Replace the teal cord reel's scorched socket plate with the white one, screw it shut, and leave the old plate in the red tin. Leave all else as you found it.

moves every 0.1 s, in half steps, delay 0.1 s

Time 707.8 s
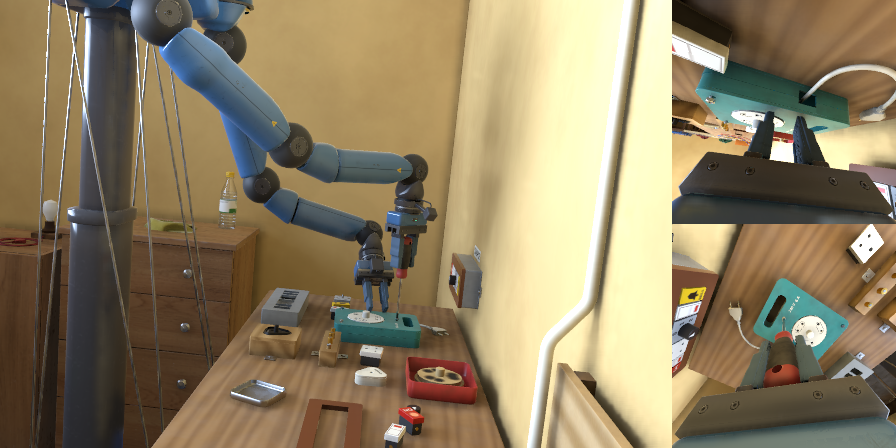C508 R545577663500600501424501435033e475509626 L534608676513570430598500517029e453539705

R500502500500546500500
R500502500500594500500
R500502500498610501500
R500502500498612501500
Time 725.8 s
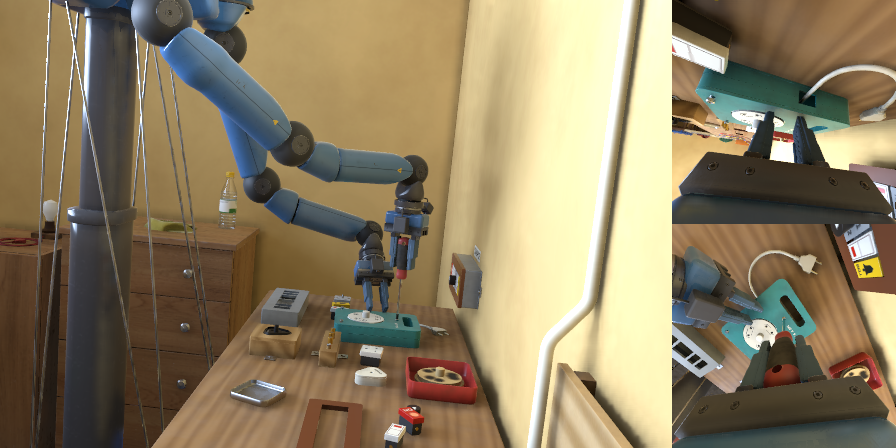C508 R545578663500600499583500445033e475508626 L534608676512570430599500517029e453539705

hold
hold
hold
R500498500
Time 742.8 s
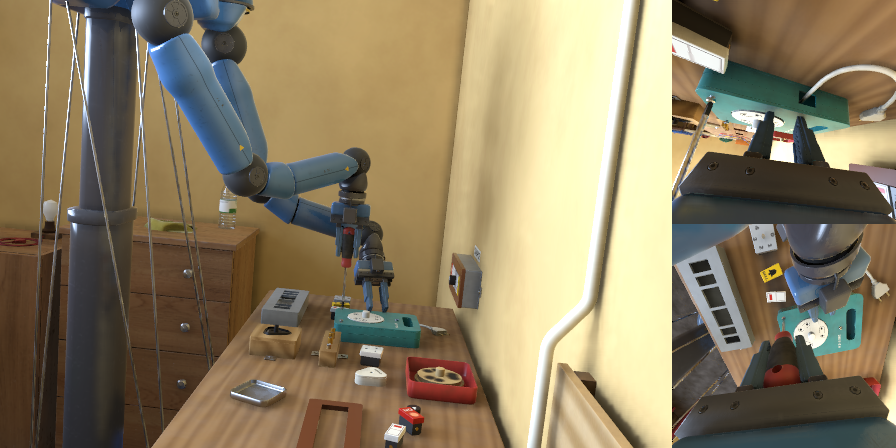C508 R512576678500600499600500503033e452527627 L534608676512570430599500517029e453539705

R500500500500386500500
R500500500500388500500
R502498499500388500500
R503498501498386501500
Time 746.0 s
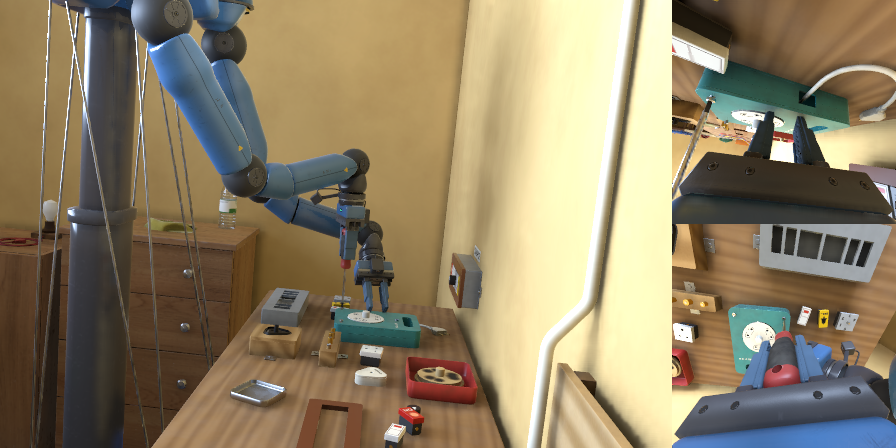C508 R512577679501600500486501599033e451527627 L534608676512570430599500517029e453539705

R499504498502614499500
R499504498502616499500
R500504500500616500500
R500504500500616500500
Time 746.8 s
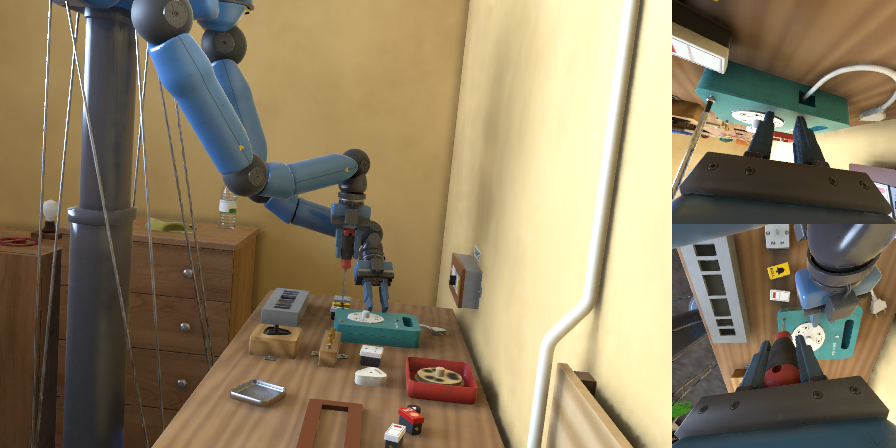C508 R512577679500600498600500497033e452527627 L534608676512570430599500517029e453539705

R502504499500608500500
R502504499500568500500
hold
hold
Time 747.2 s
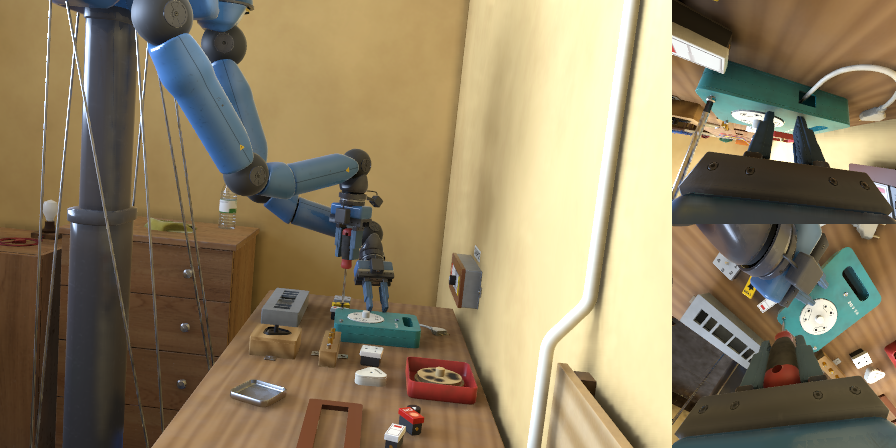C508 R512577679499600499580500440033e452526627 L534608676512570430598500517029e453539705

hold
R500500500
R500496500500494500500
R500494500500454500500
R502496499500410500500
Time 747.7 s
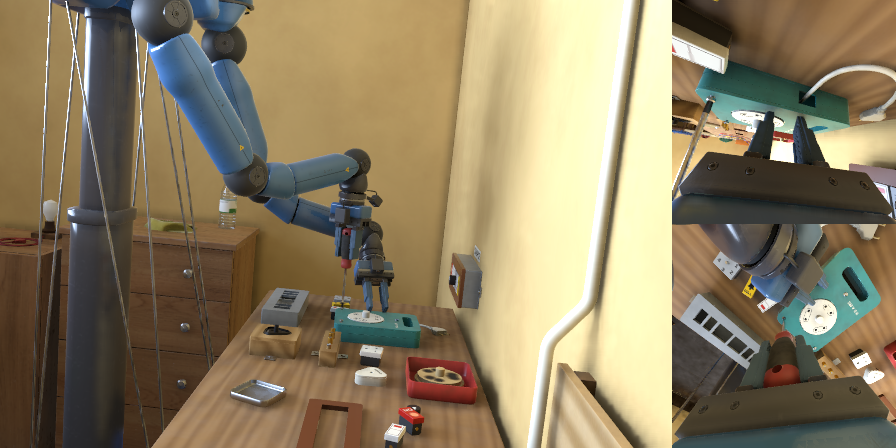C508 R512577679499600499581500441033e452527627 L534608676512570430599500517029e453539705

R502500499500390500500
R501500502500386500500
R501500502500388500500
R500500500500388500500
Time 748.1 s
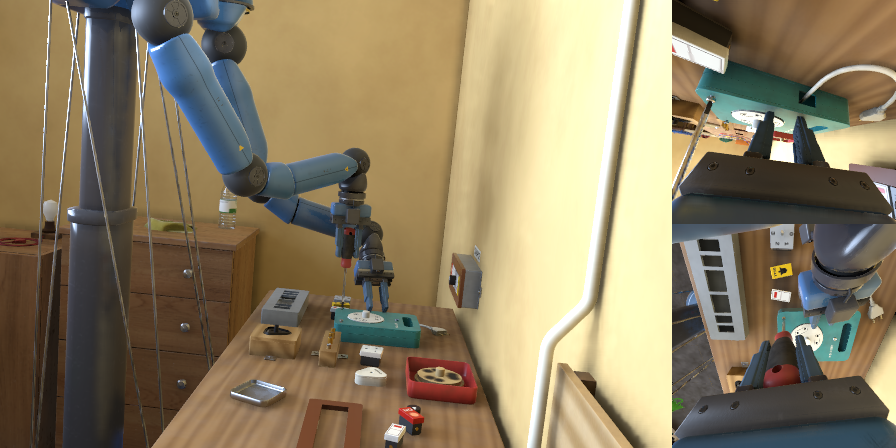C508 R512577679500600499599500514033e451527627 L534608676512570430599500517029e453539705

R502500499500388500500
R502498499500386500500
R500498500498386501500
R500500500498388501500
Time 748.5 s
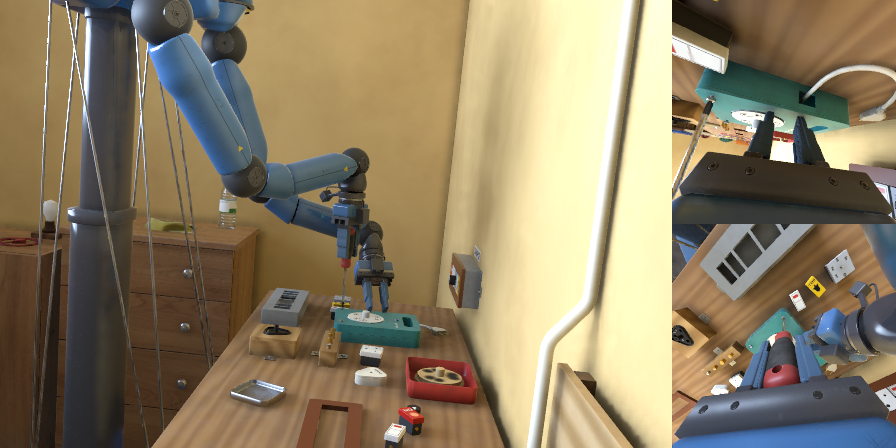C508 R512577679501600500553500585033e451527627 L534608676512570430599500517029e453539705

R501500502501388502500
R500500500501386502500
R500500500500386500500
R500500500500388500500
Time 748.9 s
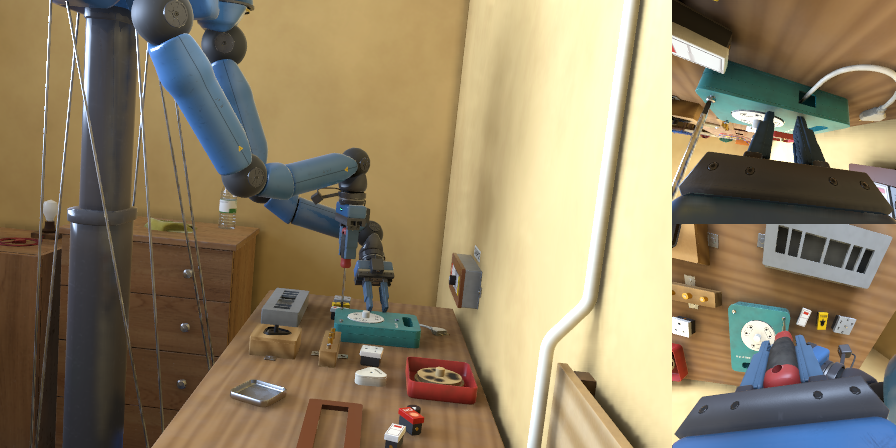C508 R512577679501600500459500591033e451527627 L534608676512570430599500517029e453539705

R500500500500388500500
R500498500500386500500
R501498502500386500500
R501500502500388500500
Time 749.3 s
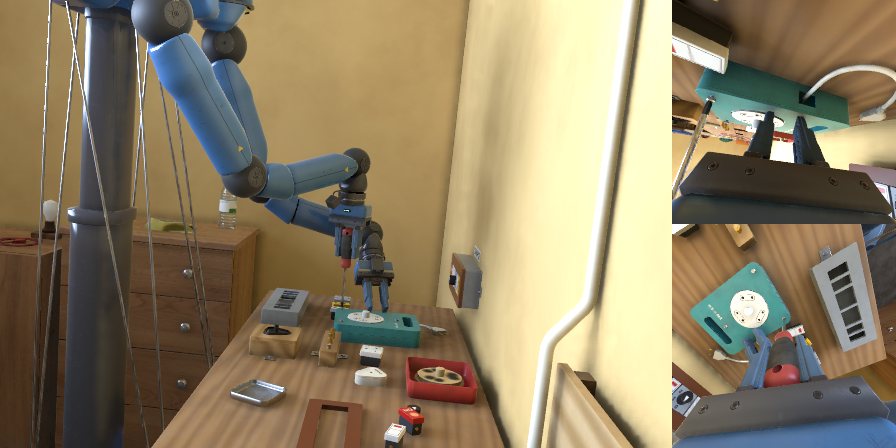C508 R512577679500600501407500538033e451527626 L534608676512570430599500517029e453539705

R500500500500388500500
R500498500500386500500
R500498500500386500500
R500500500500396500500
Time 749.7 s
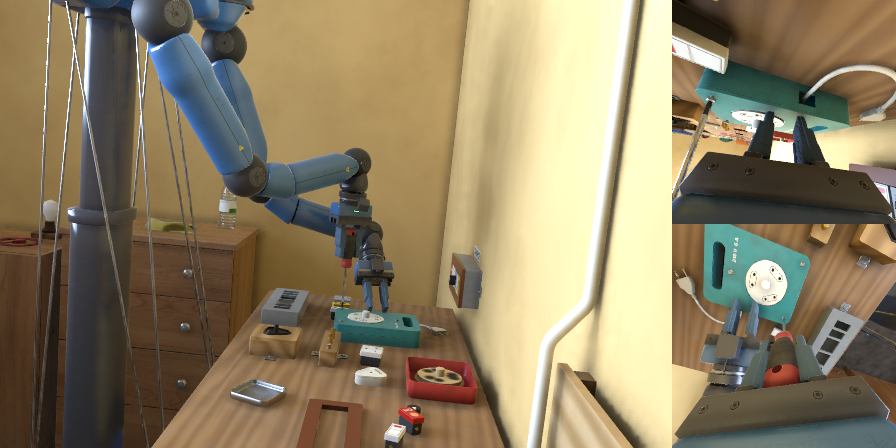C508 R512577679499600501417500445033e452527627 L534608676512570430599500517029e453539705

R500504500500436500500
R500508500500486500500
R500506500500544500500
R500504500500592500500
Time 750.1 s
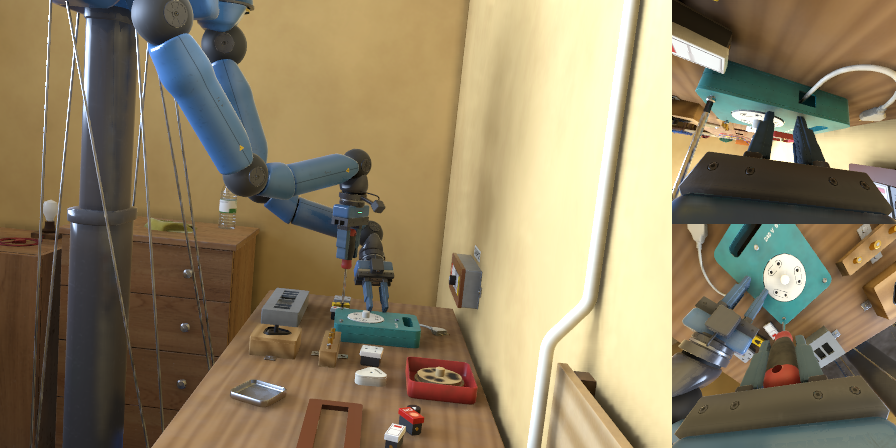C508 R512577679499600501443500418033e452527627 L534608676512570430599500517029e453539705

R500504500500610500500
R500504500500614500500
R500504500500616500500
R500504500500616500500
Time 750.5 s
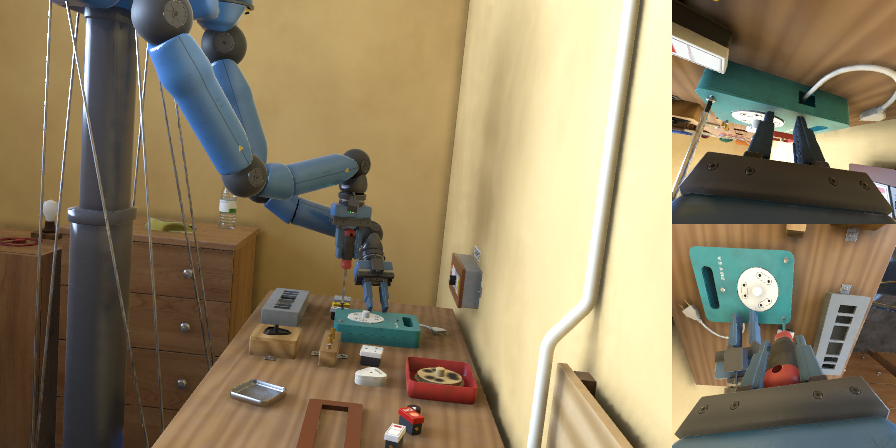C508 R512577679500600501400500491033e451527627 L534608676512570430599500517029e453539705

R502504499500614500500
R502504499500614500500
R500504500500616500500
R500504500500616500500
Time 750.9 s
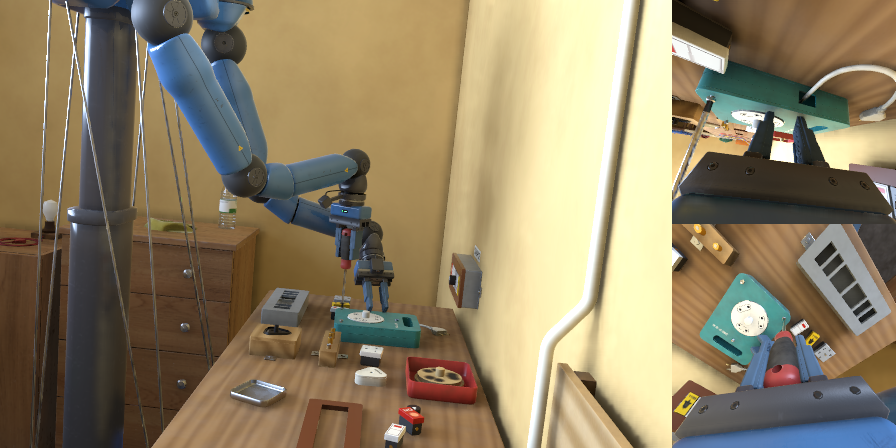C508 R512577679501600500429500570033e451527627 L534608676512570430599500517029e453539705

R499504498500614500500
R499504498502614499500
R500504500500616500500
R500504500500616500500
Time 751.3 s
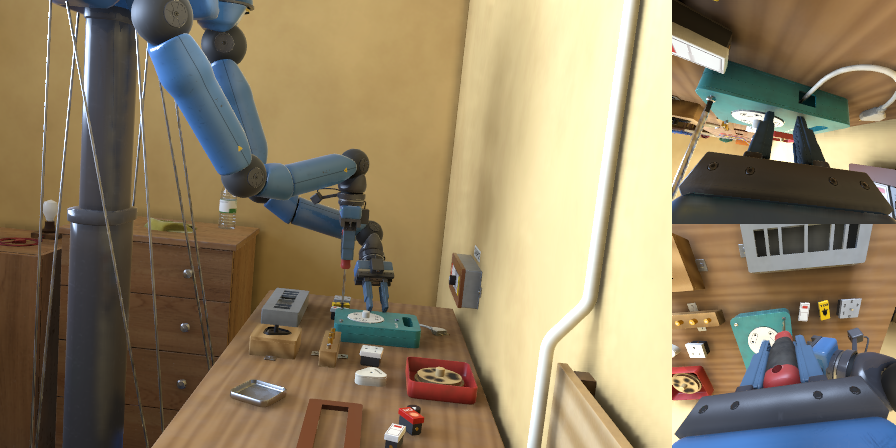C508 R512577679501600500508500600033e451527627 L534608676512570430599500517029e453539705

R500504500500616500500
R500504500502616499500
R500504500502616499500
R500504500502614499500
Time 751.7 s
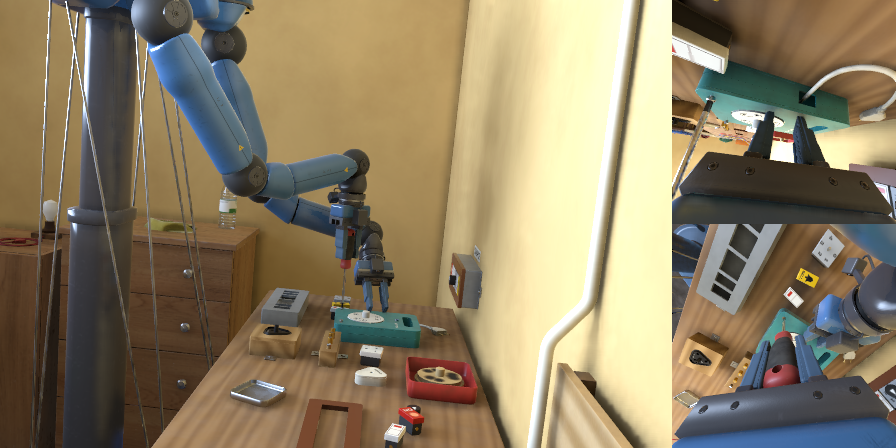C508 R512577679501600498581500558033e451527627 L534608676512570430599500517029e453539705

R500504500502614499500
R500504500500616500500
R500504500500616500500
R500504500502608499500
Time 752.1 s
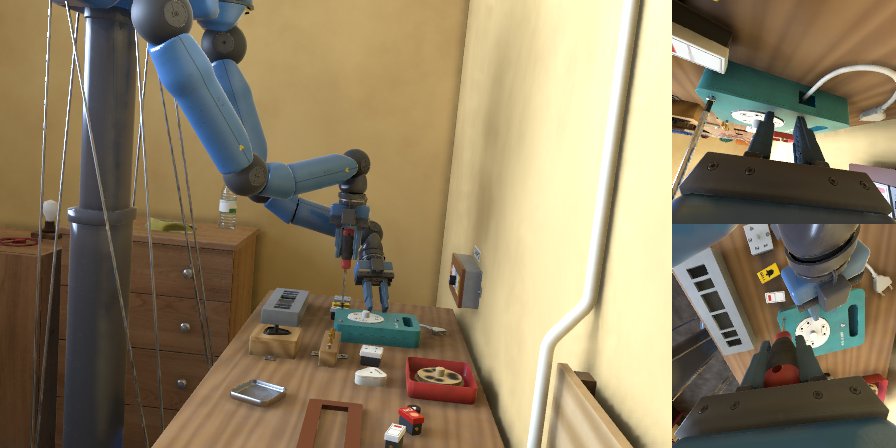C508 R512577679500600498597500475033e452527628 L534608676512570430599500517029e453539705

R502504499502566499500
R502504499500524500500
R502504499500506500500
hold
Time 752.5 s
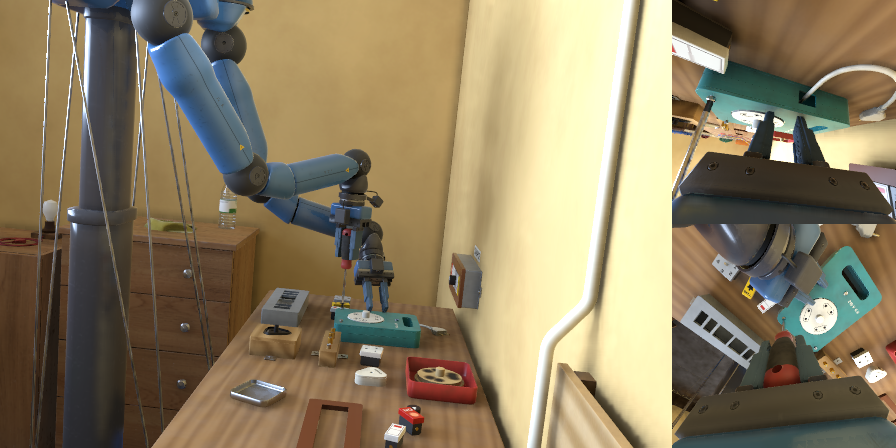C508 R512577679499600499580500440033e452526627 L534608676512570430598500517029e453539705

R500502500
R500500500
R500496500500492500500
R502494499500452500500
R502496499500410500500
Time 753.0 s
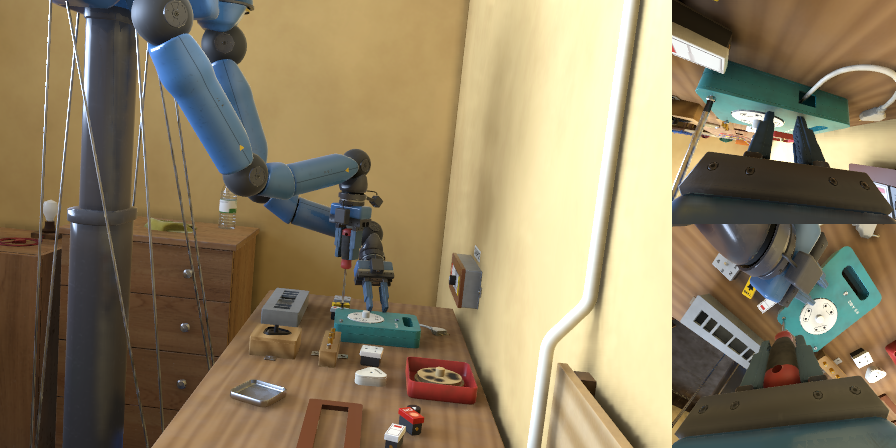C508 R511577678499600499581500441033e452527627 L534608676512570430599500517029e453539705

R501500502500392500500
R501500502500388500500
R500500500500386500500
R500500500500386500500
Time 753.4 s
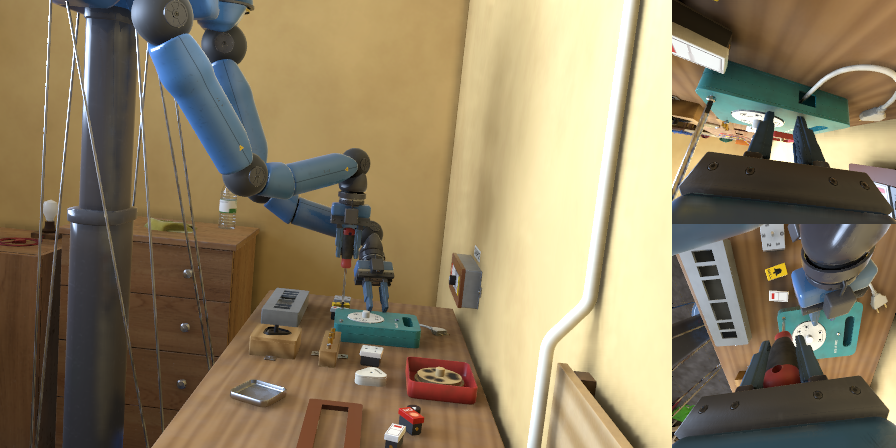C508 R512577679500600499600500503033e451527627 L534608676512570430599500517029e453539705

R502500499500388500500
R502498499500388500500
R500498500500386500500
R500500500498388501500
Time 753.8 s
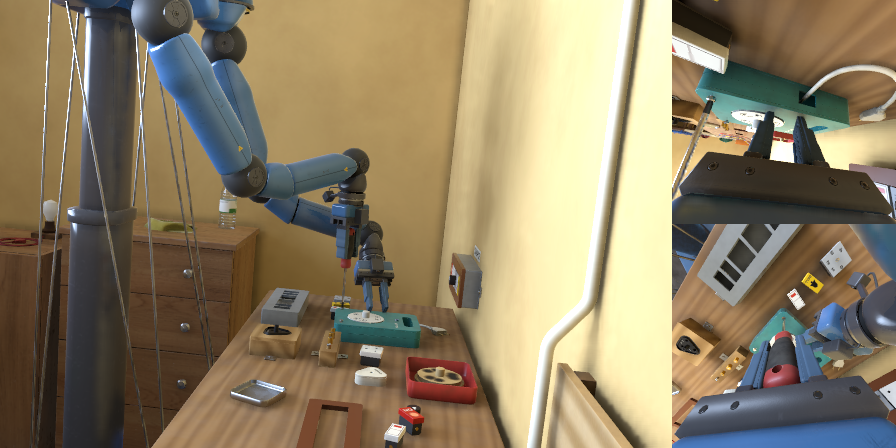C508 R512577678501600500553500585033e451527627 L534608676512570430599500517029e453539705

R500500500498388501500
R501500502500388500500
R501500502500386500500
R500500500500386500500
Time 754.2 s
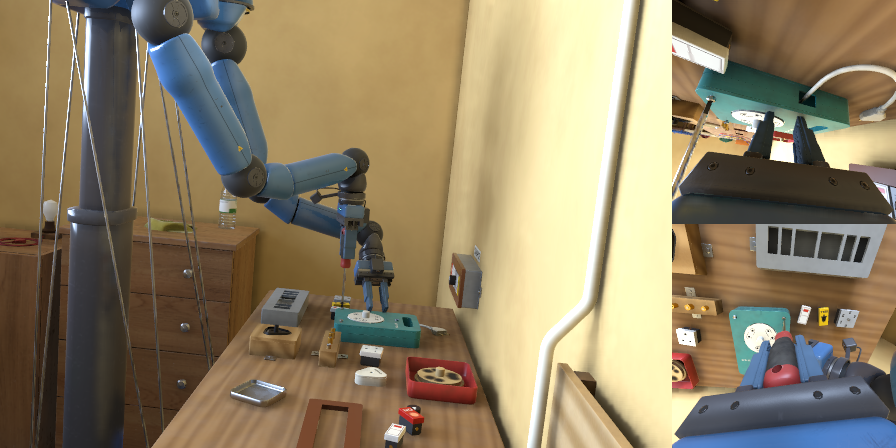C508 R512577679501600500470500595033e451527627 L534608676512570430599500517029e453539705

R500500500500386500500
R500500500500386500500
R500498500500388500500
R500498500500388500500
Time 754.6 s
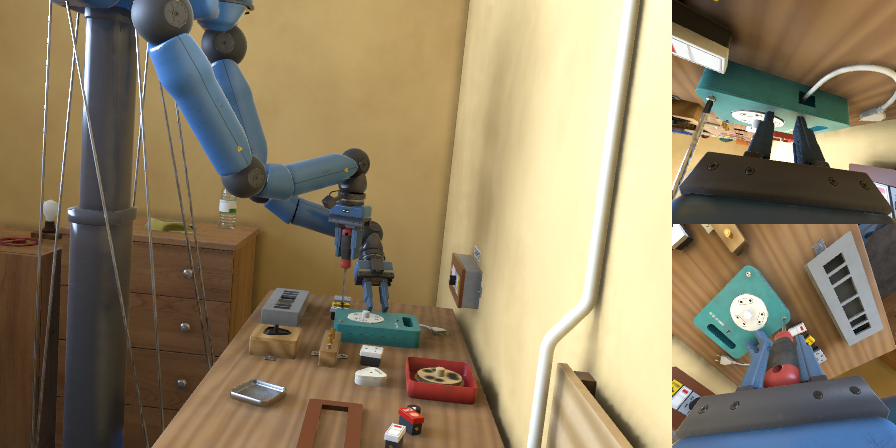C508 R512577679501600501407500538033e451527626 L534608676512570430599500517029e453539705

R500500500500386500500
R500500500500386500500
R500498500500388500500
R500500500500394500500
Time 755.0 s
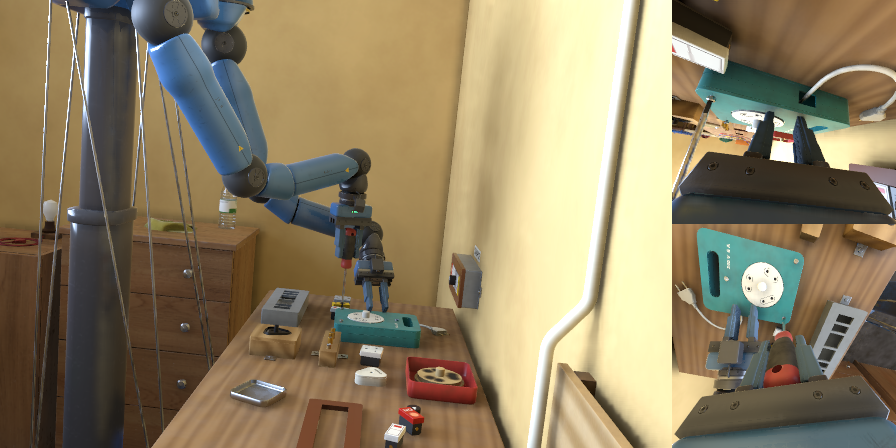C508 R512577679499600501411500454033e451527626 L534608676512570430599500517029e453539705

R500504500500434500500
R500506500499486498500
R500506500500546500500
R502504499500592500500
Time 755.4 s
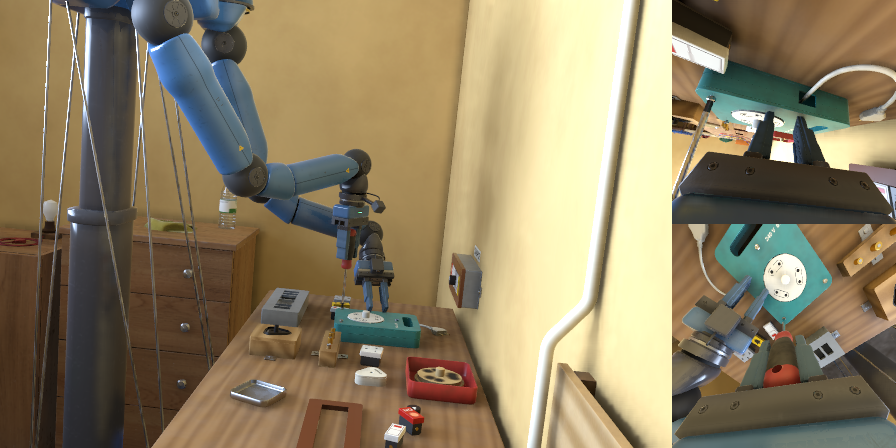C508 R512577679499600501443500418033e451527627 L534608676512570430599500517029e453539705

R500504500500610500500
R500504500500614500500
R500504500500614500500
R500504500500616500500
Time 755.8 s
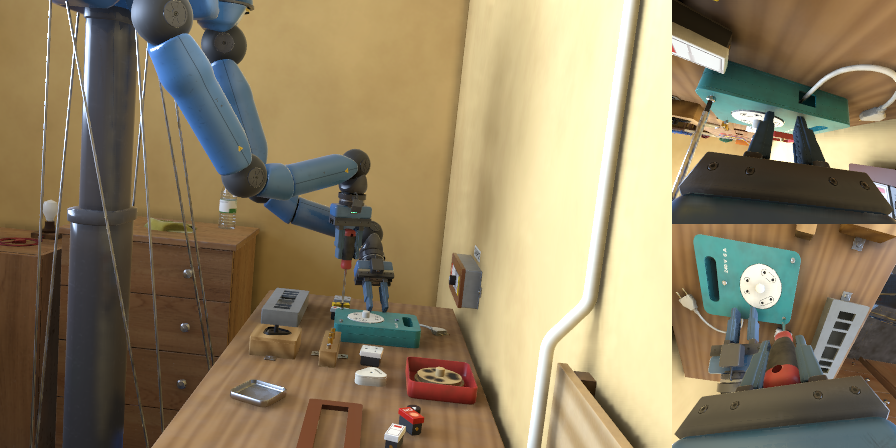C508 R512577679500600501405500470033e451527626 L534608676512570430599500517029e453539705

R502504499500616500500
R502504499500614500500
R500504500500614500500
R500504500500616500500
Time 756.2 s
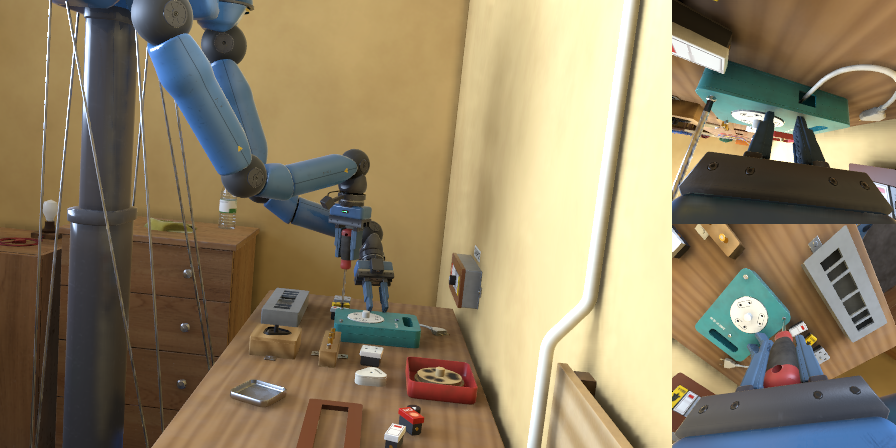C508 R512577679501600501422500562033e451527626 L534608676512570430598500517029e453539705

R500504500500616500500
R500504500500614500500
R500504500502614499500
R499504498502616499500
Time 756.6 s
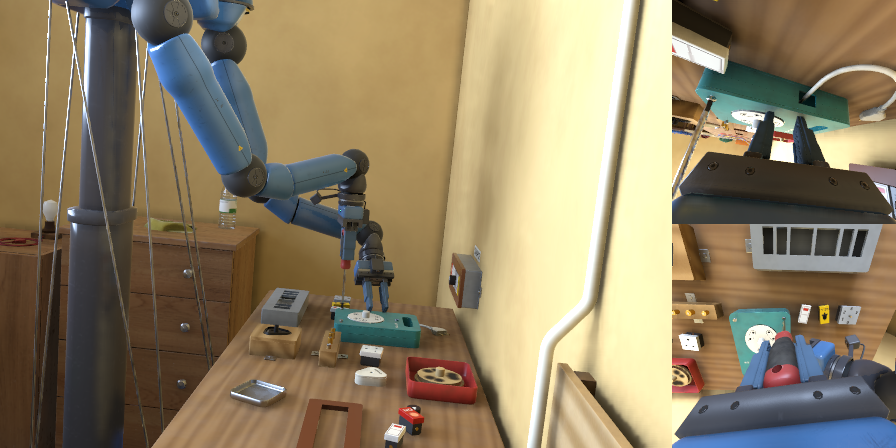C508 R512577679501600499497501600033e451527627 L534608676512570430599500517029e453539705

R502504499503616501500
R502504499501614502500
R500504500500616500500
R498504501500616500500
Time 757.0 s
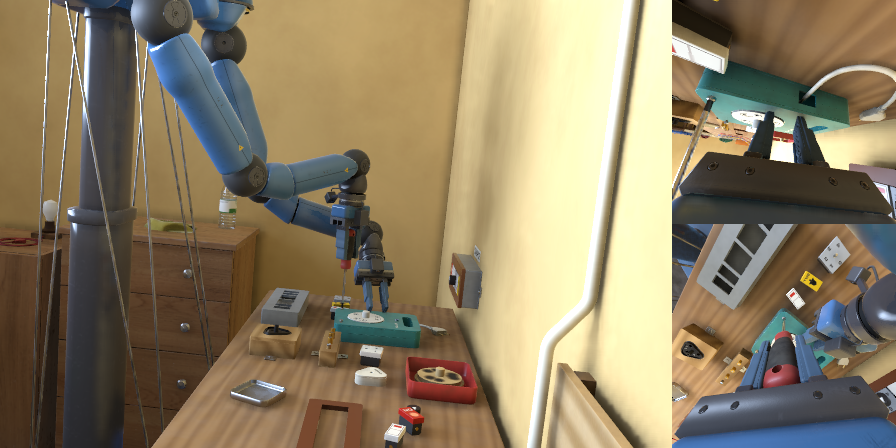C508 R512578678500600499574500567033e452527627 L534608676512570430599500517029e453539705

R500504500500616500500
R500504500502614499500
R500504500502614499500
R500504500500608500500
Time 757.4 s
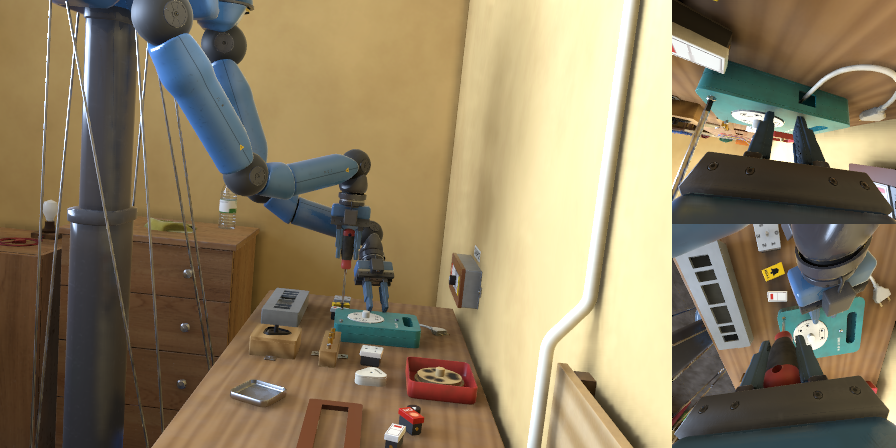C508 R512578678500600499599500486033e452527627 L534608676512570430599500517029e453539705

R500504500500568500500
hold
hold
R500504500500502500500
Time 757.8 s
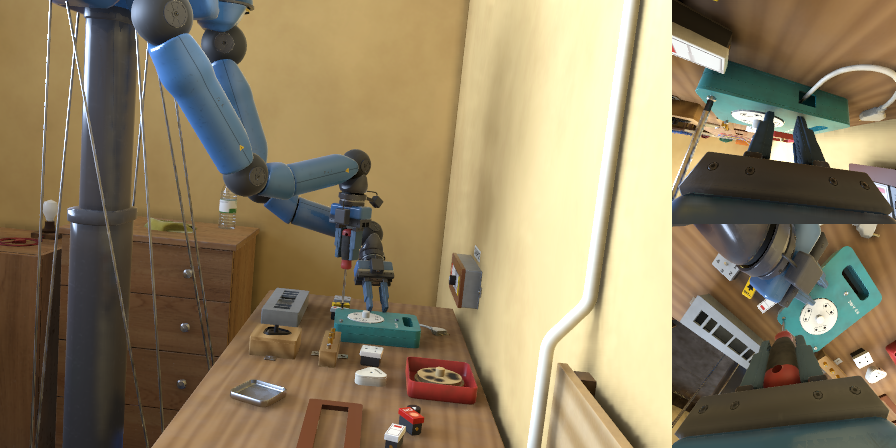C508 R512578679499600499580500440033e452527627 L534608676512570430599500517029e453539705

hold
hold
R502500499
R502496499500492500500
R500494500500452500500
